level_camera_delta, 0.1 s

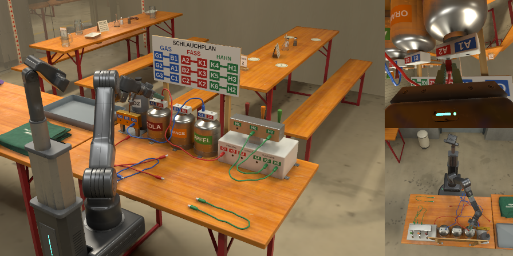R -177 842 2149, 75 50 43, -50 0 87, 14. Base. Camera 1099, 0 43 90, 100 1 0

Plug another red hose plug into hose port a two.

R500512500499500501486 B500500500
